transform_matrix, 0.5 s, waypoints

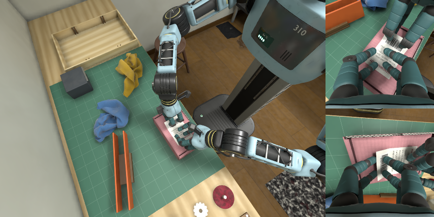R 506 -13 83, 0 20 -98, -3 98 20, 12, tips 18 -14 130, 19 14 130, -19 13 130, -19 -12 130. L 510 67 91, 42 -57 -70, -81 -59 0, 14, tips 18 15 131, 19 -15 131, -19 -12 130, -19 15 131. Base. Camera 640 191 731, -17 -38 -91, -87 49 -4
right matrix: -1.000 -0.026 -0.003 0.506 -0.026 0.978 0.205 -0.013 -0.003 0.205 -0.979 0.083; gripper: 0.012; thumb: 0.018 -0.014 0.130; index: 0.019 0.014 0.130; middle: -0.019 0.013 0.130; ring: -0.019 -0.012 0.130
left matrix: 0.417 -0.805 0.422 0.510 -0.568 -0.593 -0.571 0.067 0.710 -0.001 -0.704 0.091; gripper: 0.014; thumb: 0.018 0.015 0.131; index: 0.019 -0.015 0.131; middle: -0.019 -0.012 0.130; ring: -0.019 0.015 0.131
base: 0.000 0.000 0.000

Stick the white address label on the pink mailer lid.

right matrix: -0.992 0.124 0.000 0.504 0.116 0.928 0.354 -0.050 0.044 0.351 -0.935 0.106; gripper: 0.016; thumb: 0.018 -0.016 0.131; index: 0.019 0.016 0.131; middle: -0.019 0.016 0.131; ring: -0.019 -0.016 0.132
left matrix: 0.423 -0.804 0.418 0.511 -0.569 -0.595 -0.569 0.062 0.706 0.003 -0.708 0.099; thumb: 0.018 0.016 0.131; middle: -0.019 -0.029 0.134
